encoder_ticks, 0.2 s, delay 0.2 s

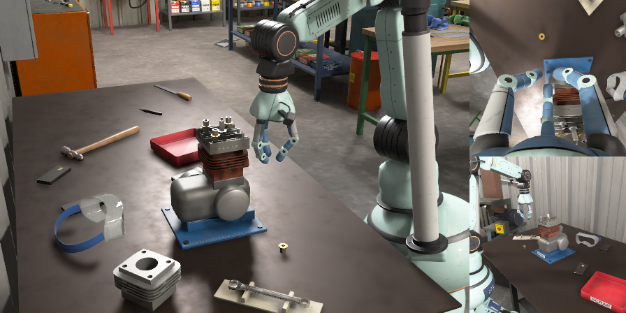R joints -53 -5 109 -9 70 47, 233 278 234, 1 0 -100, 99 15 1, 21, tips 0 -19 147, 16 10 147, -16 9 146. Torso joints 207. Base. Camera -63 1305 711, 32 -85 -41, -94 -35 0
1449,1994,3288,1944,2840,2582,21,0,-19,147,16,10,147,-16,9,146,207,0,0,2048

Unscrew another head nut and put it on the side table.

1548,2014,3135,1964,2958,3010,21,0,-19,147,17,10,147,-16,10,147,207,0,0,2048
